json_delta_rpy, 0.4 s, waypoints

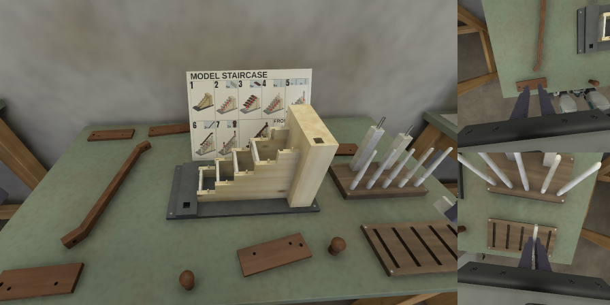R 360 -545 819, 0 0 -100, -2 -100 0, 7. L 389 379 953, 0 0 -100, 0 -100 0, 22. Base. Head -5 42. Camera 153 -7 1235, 74 -6 -67, -8 -100 0

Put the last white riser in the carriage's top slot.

{"right": {"position": {"x": 55.9, "y": 110.7, "z": 93.4}, "rotation": {"roll": 0.3, "pitch": 0.1, "yaw": 0.0}, "grip": 0.00}, "left": {"position": {"x": 0.1, "y": 0.1, "z": -0.1}}}
